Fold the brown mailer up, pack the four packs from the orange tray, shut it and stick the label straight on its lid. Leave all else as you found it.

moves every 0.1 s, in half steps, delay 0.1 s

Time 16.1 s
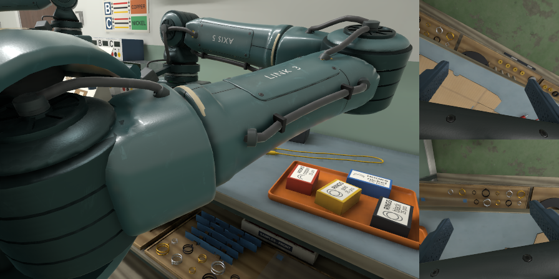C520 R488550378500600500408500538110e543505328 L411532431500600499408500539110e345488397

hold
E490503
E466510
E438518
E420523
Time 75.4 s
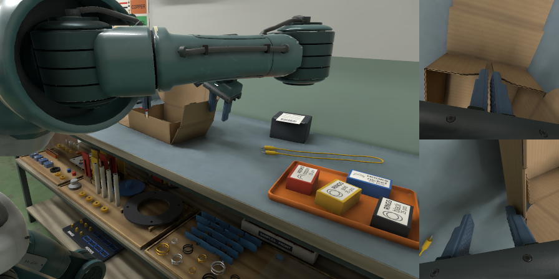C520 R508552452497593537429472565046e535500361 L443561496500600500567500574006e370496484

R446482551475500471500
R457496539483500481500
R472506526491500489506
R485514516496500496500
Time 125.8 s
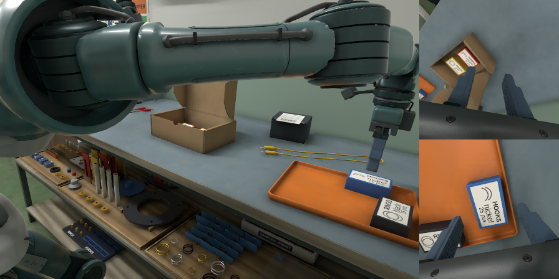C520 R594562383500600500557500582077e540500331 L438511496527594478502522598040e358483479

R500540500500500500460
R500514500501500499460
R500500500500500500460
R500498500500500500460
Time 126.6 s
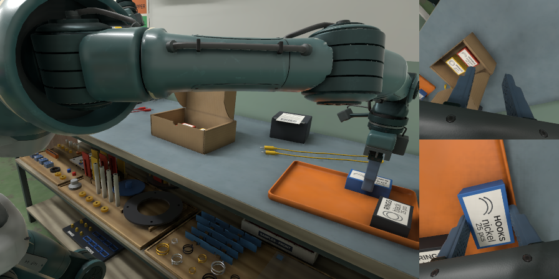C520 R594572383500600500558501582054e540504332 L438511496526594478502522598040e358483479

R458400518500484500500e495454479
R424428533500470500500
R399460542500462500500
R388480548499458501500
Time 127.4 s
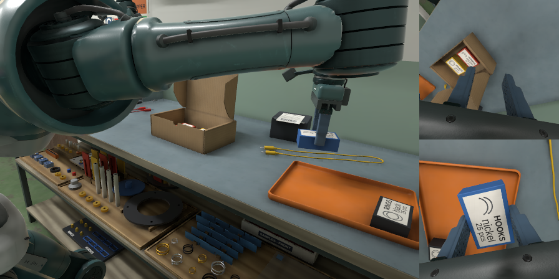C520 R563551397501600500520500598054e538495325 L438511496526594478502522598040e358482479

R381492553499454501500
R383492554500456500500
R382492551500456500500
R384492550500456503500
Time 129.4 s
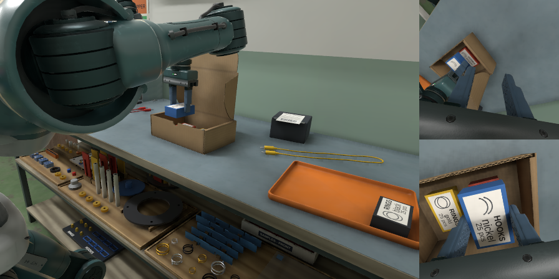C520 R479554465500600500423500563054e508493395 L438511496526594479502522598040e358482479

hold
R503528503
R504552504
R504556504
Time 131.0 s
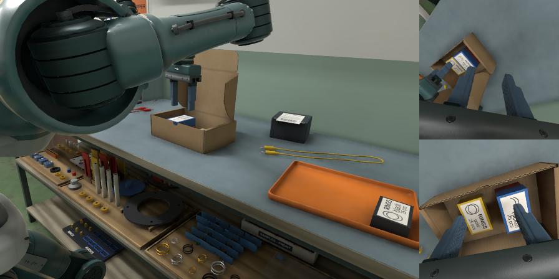C520 R484548449500600500429500571068e520487383 L438511496527594478502522598040e358482479

R584494395499526499539
R588496396497530500500e552498381
R591498402499532501500e541502382
R595502406499536501500e531508383
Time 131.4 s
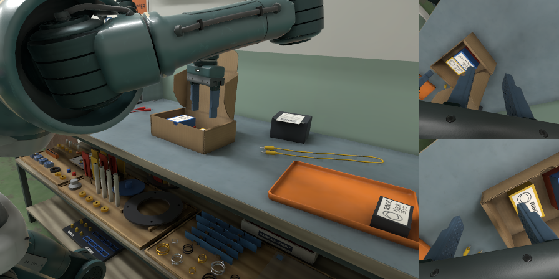C520 R501547427500600501444500583082e533486359 L438511496527594478502522598040e358482479

R600504410497542500500
R602504413497544500500
R602506413500544500500
R602504413500544500500
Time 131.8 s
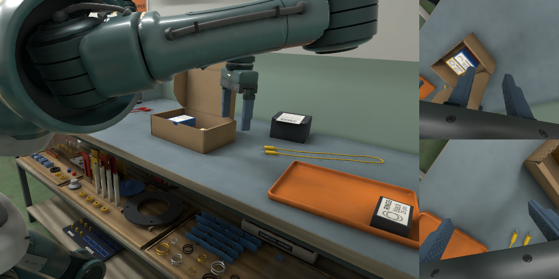C520 R521547408500600500470500595107e538489335 L438511496527594478502522598040e358482479

R601504414499542499500
R603504415499542499500e487518421
R603504415499544499500e484518427
R601504417500544500500e483516437
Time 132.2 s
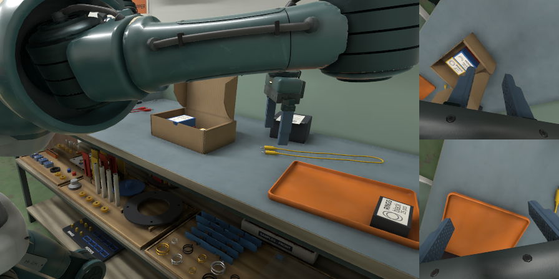C520 R542548390500600500500500600107e537495315 L438511496527594478502522598040e358482479

R601504414499544501500
R601504414500542500500
R601504414499542499500
R601504417499544499500
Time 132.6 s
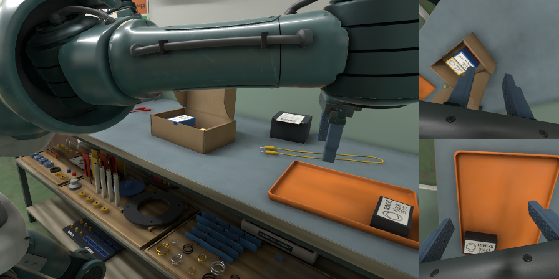C520 R563549372499600500532500595107e533499304 L438511496527594478502522598040e358482479

R598506420499542499500
R583518430500536500500
R564528447499526499500
R536522471499514499500
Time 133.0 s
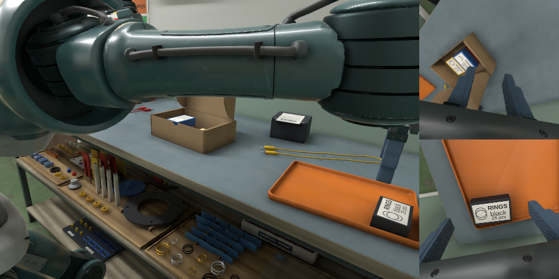C520 R583550355499600500558500582107e532501301 L438511496527594478502522598040e358482479

hold
hold
hold
R500544503
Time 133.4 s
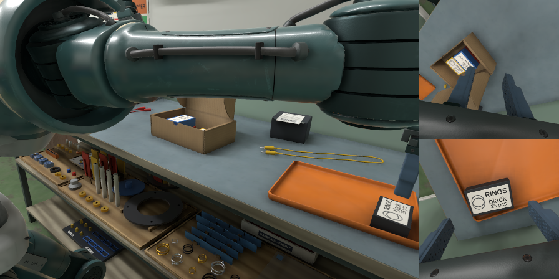C520 R587553352499600500563501578107e532501301 L438511496527594478502522598040e358482479

R500586503
R501596501
R501572501501500499460
R500540500501500499460
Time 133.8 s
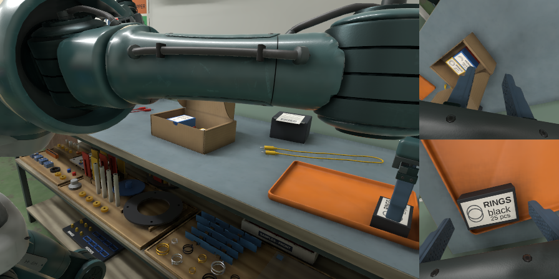C520 R587567352499600499563501578107e533504302 L438511496526594478502522598040e358482479

R499514499500500500460
R500502500500500500460
R499498501500500500460
R500498500500500500490
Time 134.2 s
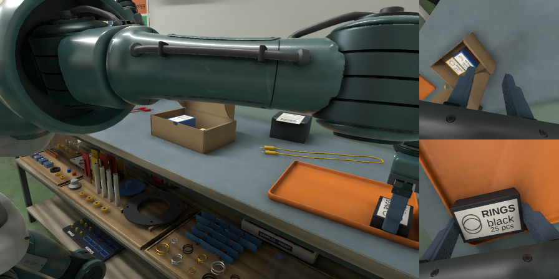C520 R587572352500600500563500578085e533505302 L438511496526594478502522598040e358482479

R500490500500500500490e497490500
R497446503500500500490
R489402512
R463402531
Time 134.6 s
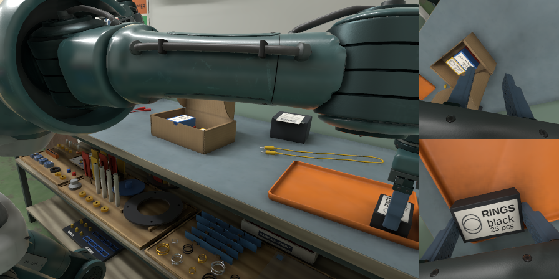C520 R587568352500600500563500578084e533503302 L438511496526594478502522598040e358482479

R433430555
R413462574
R403480582
R399490583
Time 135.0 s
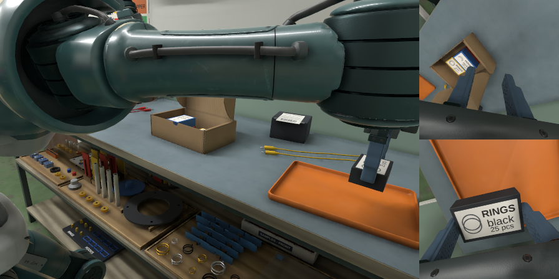C520 R575552362500600500563500578084e532501301 L438511496526594478502522598040e358482479

R399492586e512480534
R399492586e515476548
R400492585e515476553
R399492583e516478562
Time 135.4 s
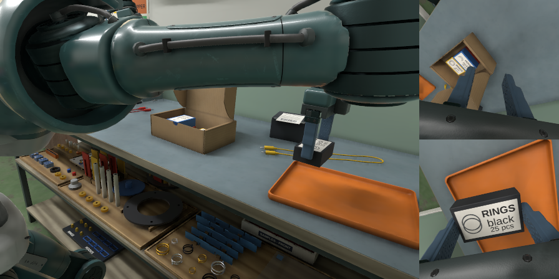C520 R555550380500600500563500578084e535497308 L438511496526594478502522598040e358482479

R400492585e515474572
R399492586e512474583
R399492586e507472592
R397492585500500500500e501472598
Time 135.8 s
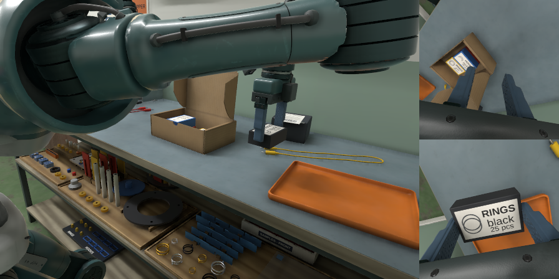C520 R534549397500600500563500578084e538492322 L438511495526594479502522598040e358482479

R402492583e493470603
R402492586
R405492589
R415494596501502501500
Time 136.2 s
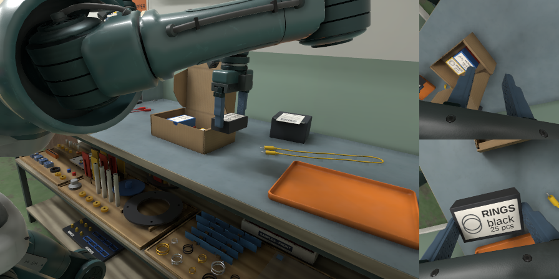C520 R513547415500600499563500578084e536486344 L438511496526594479502522598040e358482479

R428498605
R439506613
R452514612
R480528594e454514580
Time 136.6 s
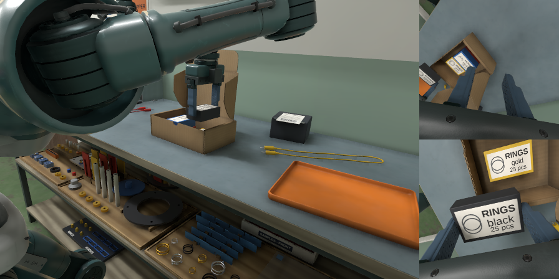C520 R497547436500600499564501577084e528485369 L438511496526594479502522598040e358482479

R503538569
R512530536
hold
R504500501
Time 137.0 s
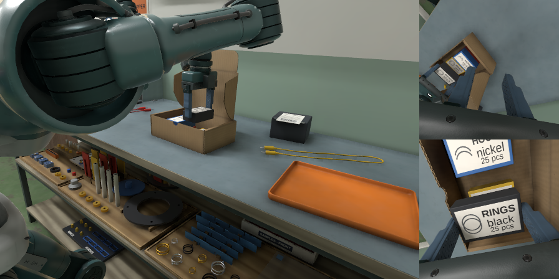C520 R495554451500600499564501577084e521489382 L438511496526594479502522598040e358482479

R503498500
R503504500
R503526503
R504548504
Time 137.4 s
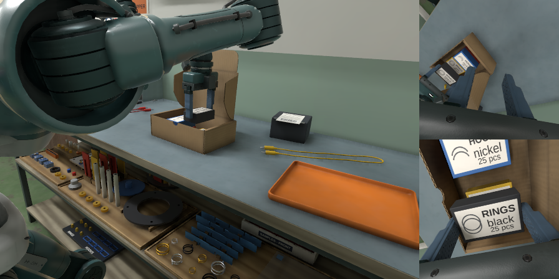C520 R495554452500600500563500577084e521489382 L438511496526594478502522598040e358482479

R503552503
R501542501500500500514
R500522500
hold
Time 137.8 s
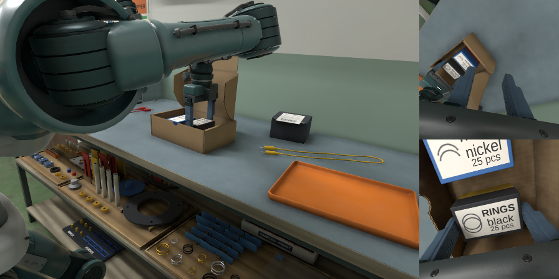C520 R496564452500600500563500577090e521494383 L438511496526594478502522598040e358482479

hold
R501492499500498500500 L507496498500504497500
R498454490504490501500 L549482492500520486500
R495418476510478501500 L596466483502536472500
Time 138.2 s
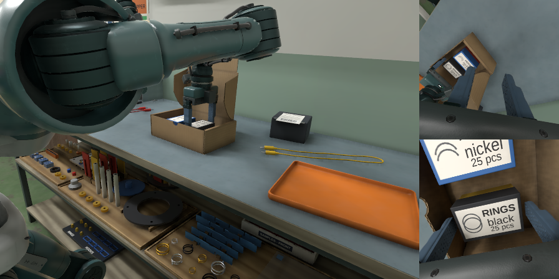C520 R496564452500600500563500578098e521494383 L438511495527594478503522598040e358482479

R495422456518460501500 L623458479503544465500e582490506
R493450441524444501460 L623456479505546463500e589490502
R497474442526436502460 L620454479505546463500e596496498
R503484453527436504460 L620456476503544465500e607500492
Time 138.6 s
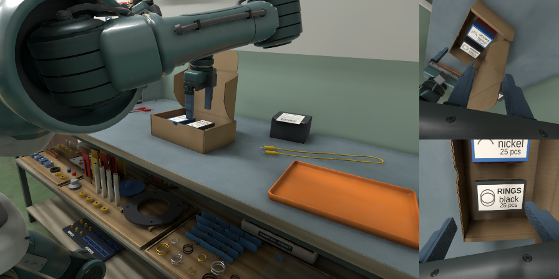C520 R494550444498599512540490591098e528488370 L460503492540587470535516592040e374481480

R513494466524436504460 L619464470502538469500e611496482
R522498474523434502460 L618472460501530476500
R525500480523432502460 L610486448502516486500
R525500482524432501460 L599500442
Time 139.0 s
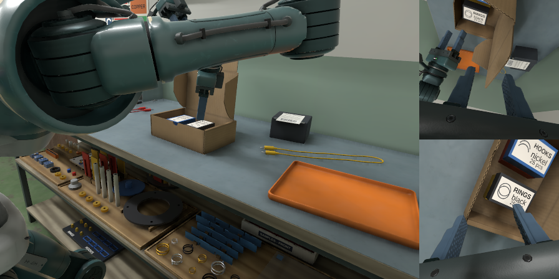C520 R497548436487596526496473596061e536493353 L485495486548578458562504578040e397480476

R526500481524434501460 L574518451
R526502484524434501460e510528452 L546532469
R530508492526436502466e506528464 L521526487
R530516506526440505500 L506510497
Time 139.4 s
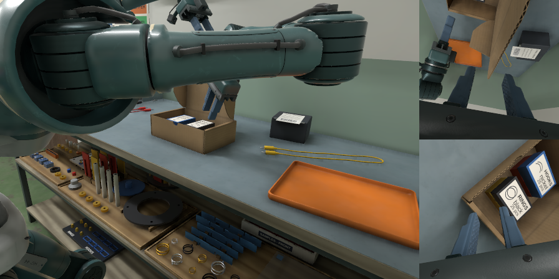C520 R502548432471590532453457577025e539500342 L501498476548577458564502577040e409482471

R526528525523460508500
R521534539516482510500
R512524531507494507500
R505508513503498503500 L500500500
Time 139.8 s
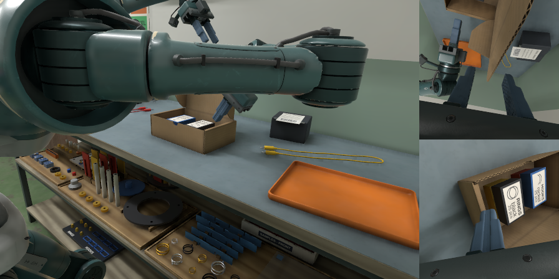C520 R508553436457583535437444553000e540507342 L502500475549577458564502577040e409482471

hold
hold
hold
hold
hold
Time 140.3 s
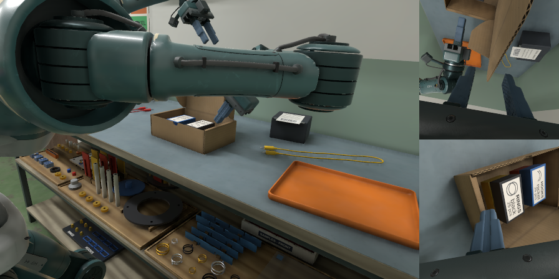C520 R508554438455582536437443552000e539508343 L502500475549577458563502577040e409482472

R500500497 L499500501
hold
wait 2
R500512500 L500520500500500500490
R500522500 L500538500500500500480e486514512
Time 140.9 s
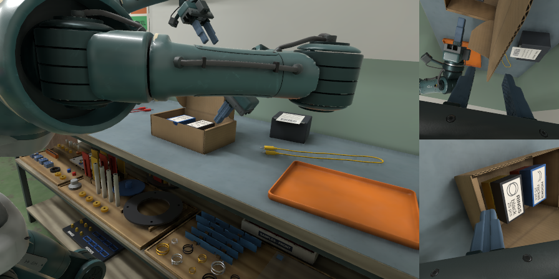C520 R508554437455582536437443552000e539508343 L502500475549577458564502577040e409482472

R499526501 L500552500e483520515
R499520501 L500550500500500500471e482518513
R500516500 L499540499e489518512
R501518499 L500524500
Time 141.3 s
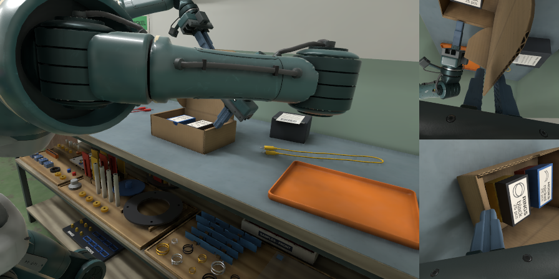C520 R508558437455582536437442552000e539510343 L502509475549577458563502577011e407486474

L501512501
L501512501500500500500
L500512500511500491500
L499512499524500481500
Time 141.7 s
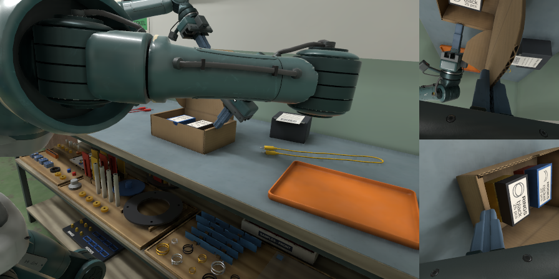C520 R508558437455581537437442551000e539510343 L502510475549577459564501577002e406487475

L497514497535498472500
R500518500 L497516497540498466500
L497518497546498463500e424498519
L497520497549498461500e427494513
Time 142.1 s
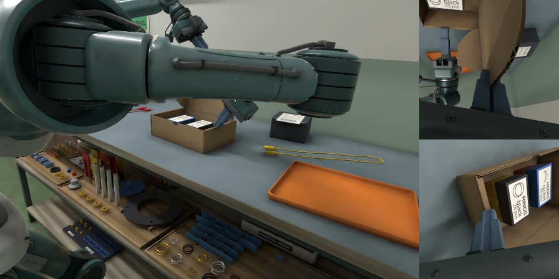C520 R508558437455581537437442551000e539510342 L500511473563574475561472574002e393487480

L496522499551498461500
L497522500550498462500
L499522501544498465500
L499520501539500468500
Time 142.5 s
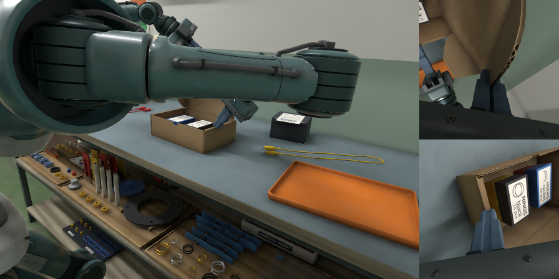C520 R508558438455581537437441551000e539510343 L499514472583556499547432557002e380487482

L500522500537500469500e481566515
L501522501540500466500e486612517
Re499502501 L502522504542500465500e488626510
L503520506540500466500
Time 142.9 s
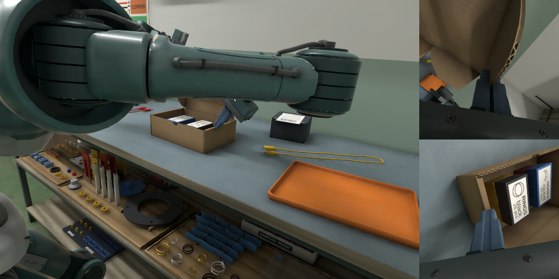C520 R508558438455581537437441551000e539510343 L499517471594533513527410533002e375499484

L503514506529500475500
L500504503504502496500
L500492500481502515518
L496486496467502526500
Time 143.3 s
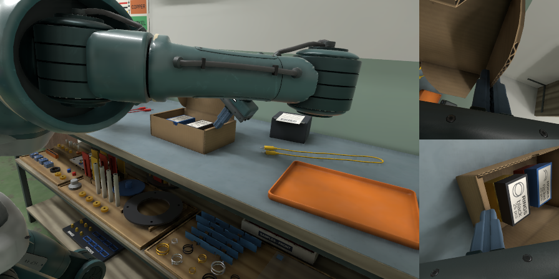C520 R508558438455581537437441551000e539510343 L499519471597515517513402515002e374514484

L491480489463496531532
L484470479464484538500
L479460469470474546529
L478452468479468551500
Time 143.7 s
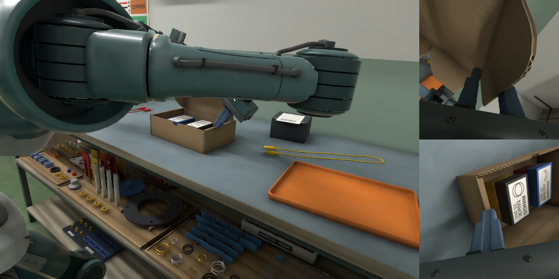C520 R508558438455581537437442551000e539510343 L496515469590540515532414539030e376496484

L488452480484466554517
L510462510484474551500
L531472535483482547500
L537478546481484546500
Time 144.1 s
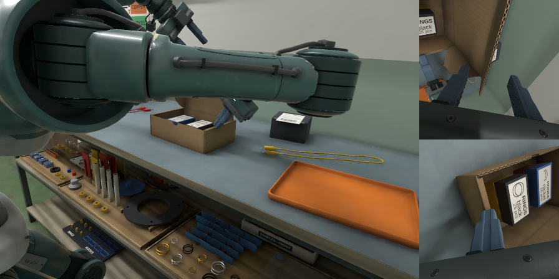C520 R508558438455581537437442551000e539510343 L494505466565572526549435558056e389478478

L535484542483486544500
L529500533486486544500
L520520525490486540500
L512532514495488534500
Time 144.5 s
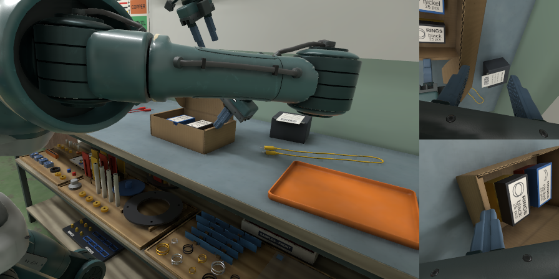C520 R508558438455581537437442551000e539510343 L501502474536591521560461570056e409473467

L506532508498492526500
L503520506500496514500
hold
L500502503
